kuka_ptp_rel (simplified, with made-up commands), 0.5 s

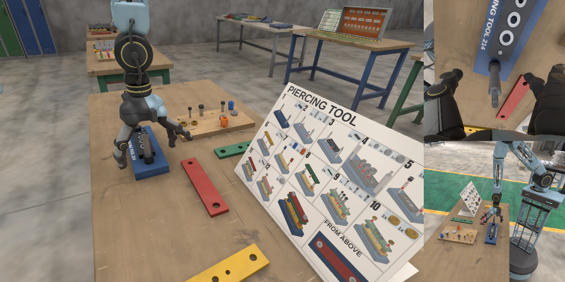R joints 38 48 3 136 28 -4 -22, 396 -243 75, 0 0 -100, 74 -67 0, 135, tips 0 -81 176, 30 120 161, 0 77 178, -30 124 157. Torso joints 735. Base. Camera -144 -483 471, 84 9 -54, 11 -99 1

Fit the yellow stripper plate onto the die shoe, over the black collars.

PTP_REL {A1 9.35, A2 -1.57, A3 -1.23, A4 1.04, A5 -12.52, A6 0.93, A7 -10.64}
GRIP(102.9)
SET_thumb({thumb_x 0.0, thumb_y 9.3, thumb_z -0.7})
SET_middle({middle_x 0.0, middle_y -17.8, middle_z -0.1})
